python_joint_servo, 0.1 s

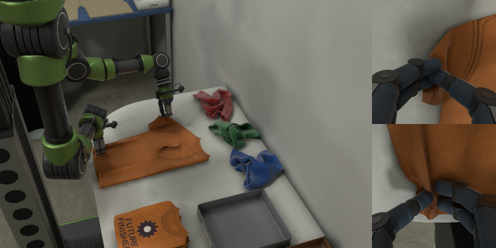R joints -71 -11 88 21 -43 146, 174 124 17, 1 -2 -100, 7 -100 2, 2, tips 0 -10 144, 12 9 145, -12 10 145. L joints 9 4 79 40 -87 82, 478 214 51, 0 0 -100, 8 -100 0, 0, tips 0 3 141, 12 -1 143, -12 -7 145. Torso joints 765. Base. Camera 147 -1087 1152, 23 72 -65, 95 -30 0
right.servo_j([-1.236, -0.185, 1.539, 0.366, -0.749, 2.542])
right.gripper.move(0.002)
right.move_thumb(0.000, -0.010, 0.144)
right.move_index(0.012, 0.009, 0.145)
right.move_middle(-0.012, 0.010, 0.145)
left.servo_j([0.161, 0.061, 1.383, 0.697, -1.520, 1.425])
left.gripper.move(0.000)
left.move_thumb(0.000, 0.003, 0.141)
left.move_index(0.012, -0.001, 0.143)
left.move_middle(-0.012, -0.007, 0.145)
torso.move(0.765)
base.move(0.000, 0.000, 0.000)

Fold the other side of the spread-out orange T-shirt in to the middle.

right.servo_j([-1.235, -0.187, 1.535, 0.368, -0.746, 2.539])
right.gripper.move(0.009)
right.move_thumb(0.000, -0.014, 0.146)
right.move_index(0.012, 0.013, 0.146)
right.move_middle(-0.012, 0.013, 0.146)
left.servo_j([0.161, 0.062, 1.383, 0.697, -1.521, 1.426])
left.move_thumb(0.000, -0.018, 0.128)
left.move_index(0.012, 0.014, 0.134)
left.move_middle(-0.012, 0.014, 0.134)
